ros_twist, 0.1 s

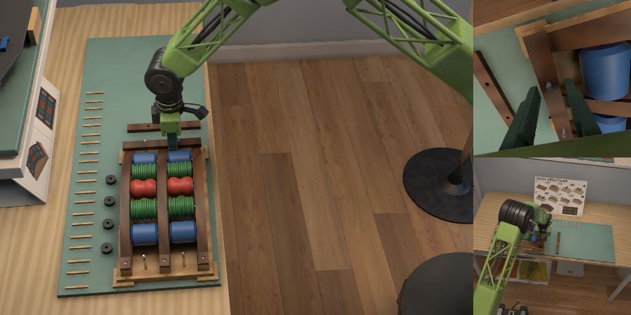R 939 -45 842, 0 0 -100, -22 98 0, 37. Base. Camera 646 1050 2001, 8 -68 -73, -99 -13 1

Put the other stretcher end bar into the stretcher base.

twist: {linear: {x: 0.000, y: 0.000, z: 0.090}, angular: {x: 0.00, y: 0.00, z: 0.00}}
gripper: {position: 0.037}
cmd_vel: {linear: {x: 0.000, y: 0.000}, angular: {z: 0.00}}
